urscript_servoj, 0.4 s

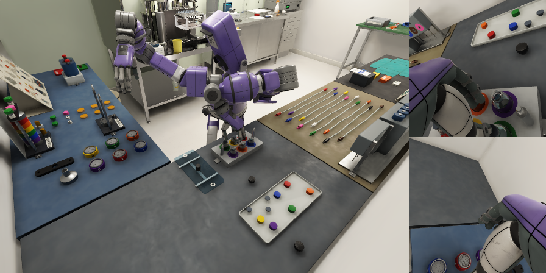R joints 54 118 23 90 -64 90 -169, 402 -418 307, 0 0 -100, 100 0 0, 96, tips 15 -12 123, 21 106 124, 4 106 125, -13 107 122. L joints 160 3 -103 96 109 -110 157, 454 -11 81, 0 -2 -100, -29 -96 2, 30, tips 15 -24 124, 24 -70 125, 7 -70 125, -10 -40 66. Torso joints 251. Base. Camera 1146 -97 672, -77 -3 -64, -5 100 1
servoj([0.9405, 2.0615, 0.4025, 1.5787, -1.1120, 1.5761, -2.9486]) # right
rq_move(0) # right
set_thumb([0.015, -0.012, 0.123]) # right
set_index([0.021, 0.106, 0.124]) # right
set_middle([0.004, 0.106, 0.125]) # right
set_ring([-0.013, 0.107, 0.122]) # right
servoj([2.7994, 0.0480, -1.8028, 1.6717, 1.9060, -1.9282, 2.7441]) # left
rq_move(174) # left
set_thumb([0.015, -0.024, 0.124]) # left
set_index([0.024, -0.070, 0.125]) # left
set_middle([0.007, -0.070, 0.125]) # left
set_ring([-0.010, -0.040, 0.066]) # left
set_torso([0.251])
set_base([0.000, 0.000, 0.0000])

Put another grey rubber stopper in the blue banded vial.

servoj([0.9383, 2.0629, 0.4032, 1.5765, -1.1112, 1.5755, -2.9497]) # right
servoj([2.8548, 0.0403, -1.7569, 1.5927, 1.9374, -2.0156, 2.6709]) # left
rq_move(151) # left
set_thumb([0.015, -0.020, 0.124]) # left
set_index([0.024, -0.073, 0.125]) # left
set_middle([0.007, -0.073, 0.125]) # left
set_base([0.000, 0.000, -0.0004])
